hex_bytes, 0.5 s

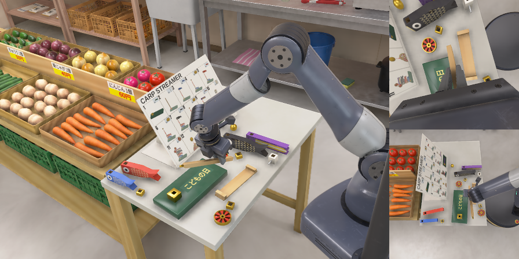R 5 841 977, 19 95 26, 77 2 -64, 12. Base. Camera 948, -6 59 81, 100 10 0

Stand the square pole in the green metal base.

7AF7D27B4801765825FFF800800800
